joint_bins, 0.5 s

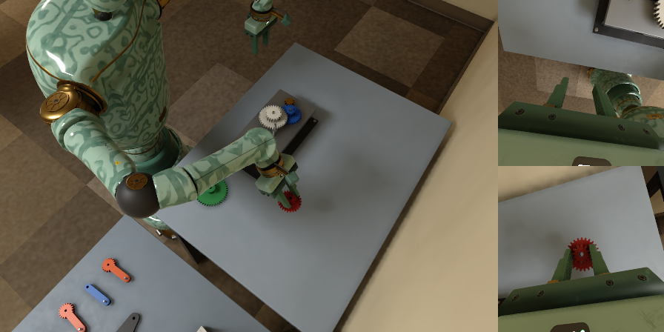R joints 111 36 -108 92 -139 85 -121, 646 -231 949, 49 -19 -85, -36 -93 -1, 32. L joints 123 60 -106 120 134 -106 67, 434 270 986, 0 0 -100, -41 -91 0, 46. Torso joints 265. Base. Camera 633 -598 1803, -13 45 -88, 97 26 -1

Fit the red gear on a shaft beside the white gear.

143 82 134 138 126 177 165 0 128 128 128 128 128 128 128 107 128 128 128 128
